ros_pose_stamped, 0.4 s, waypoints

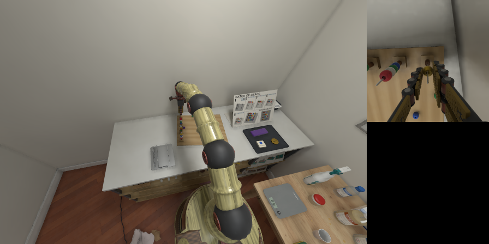R 830 50 925, 1 0 -100, 99 -15 1, 20. Base. Head -11 51. Camera 57 178 1746, 62 -12 -78, -19 -98 0
pose: {position: {x: 0.8298, y: 0.0499, z: 0.9249}, orientation: {x: 0.760, y: 0.650, z: 0.002, w: 0.002}}
gripper: {position: 0.0202}
base: {forward: 0.0000, left: 0.0000, turn_left: 0.000}
head: {pan: -0.191, tilt: 0.882}

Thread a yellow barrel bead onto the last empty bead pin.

pose: {position: {x: 0.8304, y: 0.0502, z: 0.8874}, orientation: {x: 0.760, y: 0.650, z: 0.001, w: 0.002}}
gripper: {position: 0.0364}
base: {forward: 0.0002, left: 0.0000, turn_left: 0.000}
